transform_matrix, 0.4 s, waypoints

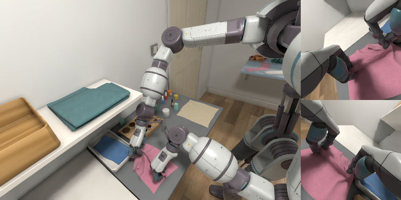R 616 167 43, 3 13 -99, 24 96 13, 0, tips 15 63 145, 29 48 149, 6 76 152. L 474 238 21, 0 0 -100, -52 -85 -1, 9, tips 21 -38 154, 30 -66 156, 6 -69 155. Base. Camera 355 606 755, 28 -78 -57, -96 -27 -9
right matrix: -0.970 0.242 0.028 0.616 0.243 0.962 0.127 0.167 0.003 0.130 -0.992 0.043; gripper: 0.000; thumb: 0.015 0.063 0.145; index: 0.029 0.048 0.149; middle: 0.006 0.076 0.152
left matrix: 0.854 -0.520 0.004 0.474 -0.520 -0.854 0.005 0.238 0.001 -0.006 -1.000 0.021; gripper: 0.009; thumb: 0.021 -0.038 0.154; index: 0.030 -0.066 0.156; middle: 0.006 -0.069 0.155
base: 0.000 0.000 0.000

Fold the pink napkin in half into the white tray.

right matrix: -0.970 0.242 0.028 0.616 0.243 0.962 0.127 0.166 0.004 0.130 -0.992 0.042; thumb: 0.022 0.049 0.153; index: 0.030 0.060 0.154; middle: 0.006 0.077 0.155
left matrix: 0.853 -0.521 0.001 0.474 -0.521 -0.853 0.006 0.238 -0.002 -0.005 -1.000 0.019; gripper: 0.000; thumb: 0.021 -0.043 0.153; index: 0.030 -0.063 0.155; middle: 0.006 -0.061 0.154
